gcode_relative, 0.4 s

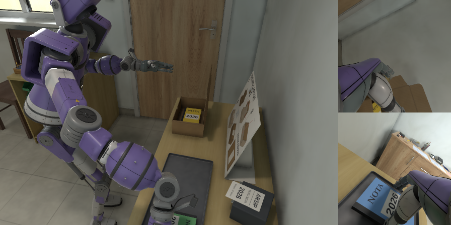R 434 -659 36, 0 -1 -100, -26 -97 2, 94, tips 15 -7 124, 24 102 126, 6 103 125, -10 40 66. L 415 227 236, 68 -72 13, -73 -64 26, 96, tips 15 12 123, 21 -106 124, 4 -106 125, -13 -107 122. Base. Camera 462 -975 774, -1 82 -57, 100 1 0

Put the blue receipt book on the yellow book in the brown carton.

T1 G91 G1 X0.1 Y0.0 Z-17.3 A0.0 B0.0 C0.0 S95.5
T1 M100 (thumb) 0.0 -1.5 -0.3
T1 M100 (middle) 0.0 1.5 0.0
